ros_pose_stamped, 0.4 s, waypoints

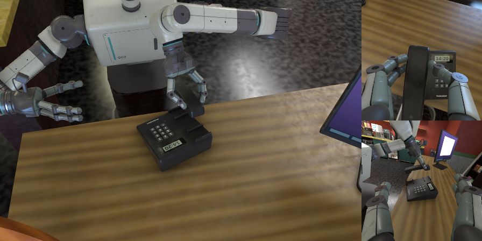R 567 -187 252, -3 99 -15, 97 6 22, 126, tips 0 -75 146, 12 74 147, -12 74 147. L 579 122 181, 62 17 -77, 26 -96 0, 38, tips 0 20 145, 12 -36 146, -12 -35 147. Camera 1122 -12 814, -60 12 -79, 20 98 0
right_pose: {position: {x: 0.5671, y: -0.1871, z: 0.2516}, orientation: {x: -0.463, y: -0.599, z: -0.504, w: 0.415}}
right_gripper: {position: 0.1261}
right_thumb: {thumb_x: 0.0000, thumb_y: -0.0749, thumb_z: 0.1456}
right_index: {index_x: 0.0115, index_y: 0.0736, index_z: 0.1467}
right_middle: {middle_x: -0.0115, middle_y: 0.0736, middle_z: 0.1467}
left_pose: {position: {x: 0.5788, y: 0.1220, z: 0.1806}, orientation: {x: -0.932, y: -0.125, z: -0.338, w: 0.046}}
left_gripper: {position: 0.0382}
left_thumb: {thumb_x: 0.0000, thumb_y: 0.0200, thumb_z: 0.1446}
left_index: {index_x: 0.0115, index_y: -0.0359, index_z: 0.1464}
left_middle: {middle_x: -0.0115, middle_y: -0.0346, middle_z: 0.1466}

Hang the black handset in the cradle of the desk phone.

right_pose: {position: {x: 0.5671, y: -0.1873, z: 0.2520}, orientation: {x: -0.463, y: -0.600, z: -0.505, w: 0.414}}
left_pose: {position: {x: 0.5326, y: 0.1148, z: 0.1340}, orientation: {x: -0.925, y: -0.142, z: -0.348, w: 0.055}}
left_gripper: {position: 0.0233}
left_thumb: {thumb_x: 0.0000, thumb_y: -0.0008, thumb_z: 0.1354}
left_index: {index_x: 0.0115, index_y: -0.0169, index_z: 0.1424}
left_middle: {middle_x: -0.0115, middle_y: -0.0149, middle_z: 0.1417}
